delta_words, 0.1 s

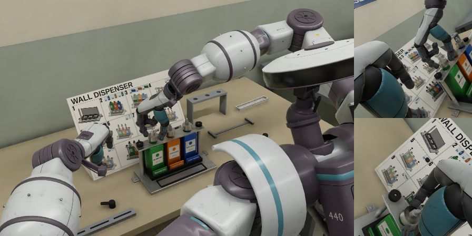R -94 704 1058, 2 100 1, -91 1 42, 20, tips 21 30 153, 22 86 155, 9 54 90. L -221 658 885, 10 87 49, -18 50 -85, 27, tips 22 -25 153, 22 -91 155, 8 -54 92. Base. Camera 1671, -1 52 85, 100 2 0

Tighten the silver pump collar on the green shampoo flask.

R left 1 tipnear 1 ccw 18 tipleft 1 open 1t500500500i500500500m500500501 L left 1 near 1 close 1t500500500i500500500m500500500 B500500500
